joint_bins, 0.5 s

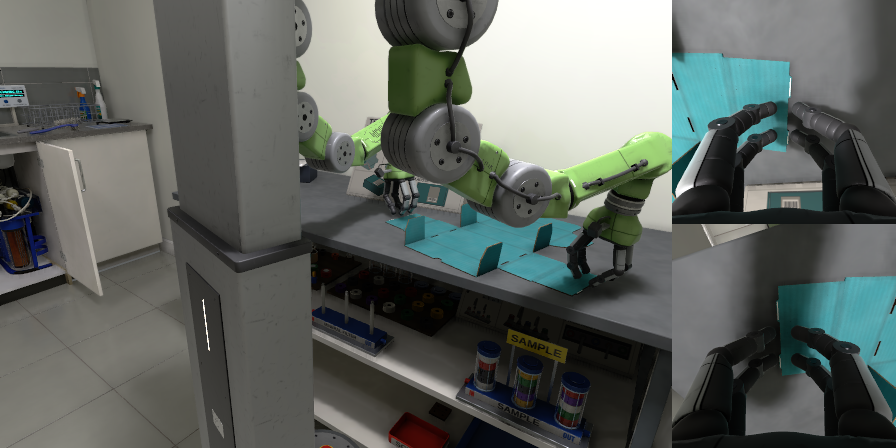R joints 15 2 46 54 142 132 30, 529 -276 30, 0 18 -98, 2 98 18, 16, tips 18 -16 146, 18 16 147, -18 16 146, -18 -16 146. L joints 15 9 35 59 141 135 26, 541 272 29, -1 -19 -98, 2 98 -19, 16, tips 19 16 147, 18 -16 147, -18 -16 146, -18 16 147. Torso joints 717. Base. Camera -358 -582 421, 57 75 -34, 80 -61 0

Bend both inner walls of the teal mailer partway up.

124 130 119 129 136 118 138 32 128 128 128 128 128 128 128 128 128 128 128 128 124 130 120 128 137 118 138 33 128 128 128 128 128 128 128 128 128 128 128 128 128 128 128 128
